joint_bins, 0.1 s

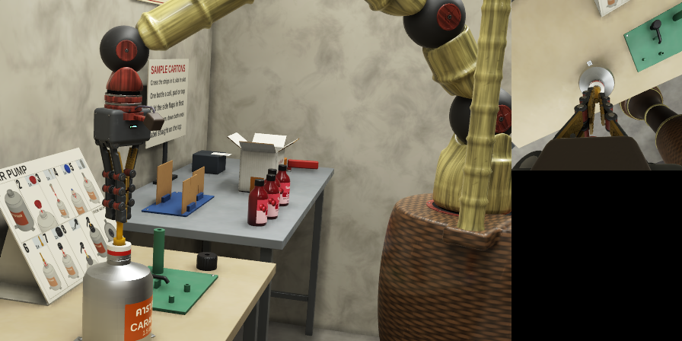R joints -51 35 19 68 0 57 53, 476 551 999, 0 0 -100, -3 -100 0, 8. Torso joints 255. Camera -393 1386 1297, 56 -81 -18, -81 -58 6

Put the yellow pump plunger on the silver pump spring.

128 129 129 128 128 126 128 1 128
